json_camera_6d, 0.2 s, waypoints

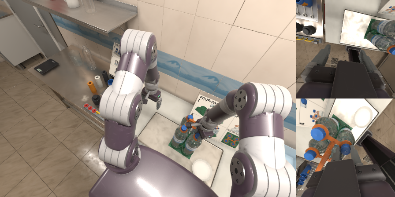R 286 211 770, 0 59 81, 16 79 -59, 31. L 18 28 824, 1 58 81, 83 45 -33, 94. Base. Camera 1060, 0 -59 -81
{"right": {"position": [0.286, 0.211, 0.770], "rotation": [0.987, -0.131, 0.093, 0.160, 0.795, -0.586], "gripper": 0.031}, "left": {"position": [0.018, 0.028, 0.824], "rotation": [0.557, -0.677, 0.481, 0.830, 0.450, -0.329], "gripper": 0.094}, "base": [0.000, 0.000, 0.000]}

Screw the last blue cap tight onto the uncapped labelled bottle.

{"right": {"position": [0.287, 0.212, 0.773], "rotation": [0.945, 0.263, -0.194, -0.327, 0.765, -0.555], "gripper": 0.000}, "left": {"position": [0.018, 0.027, 0.824], "rotation": [0.557, -0.677, 0.481, 0.830, 0.450, -0.328], "gripper": 0.094}, "base": [0.000, 0.000, 0.000]}
